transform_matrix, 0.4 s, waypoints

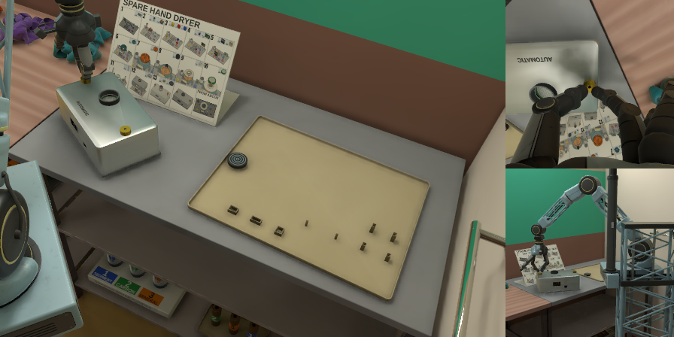R 349 632 1001, 0 0 -100, -9 100 0, 5, tips 0 -15 176, 30 125 157, 0 13 178, -30 123 159. Base. Camera 196 -561 1823, 37 59 -72, 89 -44 9
matrix: -0.996 -0.086 0.005 0.349 -0.086 0.996 0.001 0.632 -0.005 0.001 -1.000 1.001; gripper: 0.005; thumb: 0.000 -0.015 0.176; index: 0.030 0.125 0.157; middle: 0.000 0.013 0.178; ring: -0.030 0.123 0.159
base: 0.000 0.000 0.000

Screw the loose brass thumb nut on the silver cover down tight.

matrix: -0.623 -0.782 -0.004 0.349 -0.782 0.623 0.003 0.632 0.000 0.005 -1.000 1.000; ring: -0.030 0.125 0.156
base: 0.000 0.000 -0.001
